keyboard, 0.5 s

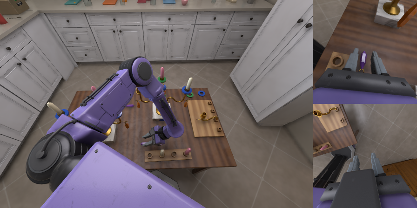R 541 338 170, 0 100 0, 100 0 -10, 35. L -63 688 229, -74 66 -8, -11 0 99, 37. Base. Head 29 54. Camera 745, 0 81 58, 100 0 0

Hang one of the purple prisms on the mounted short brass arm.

L> a1 f25 w1
